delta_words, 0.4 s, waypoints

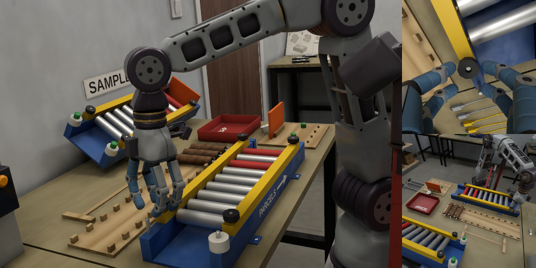R -121 342 683, -7 100 -6, 68 0 -74, 34, tips 18 -25 147, 18 25 147, -18 25 146, -18 -24 147. Camera 434, -3 30 95, 99 10 0

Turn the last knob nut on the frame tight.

R right 9 down 3 near 5 ccw 35 close 10t500505500i500495500m500495500r500505500
